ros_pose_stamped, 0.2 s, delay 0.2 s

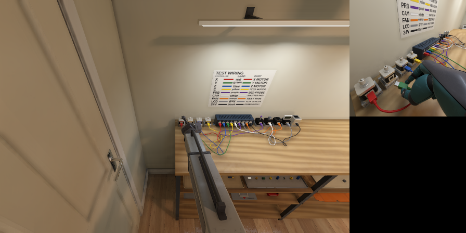R 797 -224 905, 63 9 -77, 12 -99 -1, 0, tips 16 36 122, 16 62 122, 7 33 71, -8 29 64, -17 31 57. Base. Camera 35 145 1704, 74 -23 -64, -30 -95 0
pose: {position: {x: 0.7971, y: -0.2238, z: 0.9053}, orientation: {x: -0.940, y: -0.054, z: -0.336, w: 0.026}}
gripper: {position: 0.0000}
thumb: {thumb_x: 0.0156, thumb_y: 0.0362, thumb_z: 0.1219}
index: {index_x: 0.0158, index_y: 0.0622, index_z: 0.1222}
middle: {middle_x: 0.0066, middle_y: 0.0327, middle_z: 0.0708}
ring: {ring_x: -0.0081, ring_y: 0.0290, ring_z: 0.0641}
little: {little_x: -0.0173, little_y: 0.0311, little_z: 0.0567}
base: {forward: 0.0000, left: 0.0000, turn_left: 0.000}

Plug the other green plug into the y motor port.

pose: {position: {x: 0.8134, y: -0.2225, z: 0.8980}, orientation: {x: -0.945, y: 0.122, z: -0.300, w: -0.037}}
thumb: {thumb_x: 0.0174, thumb_y: 0.0533, thumb_z: 0.1148}
index: {index_x: 0.0187, index_y: 0.0442, index_z: 0.1172}
middle: {middle_x: 0.0066, middle_y: 0.0327, middle_z: 0.0699}
ring: {ring_x: -0.0080, ring_y: 0.0295, ring_z: 0.0629}
little: {little_x: -0.0165, little_y: 0.0311, little_z: 0.0574}
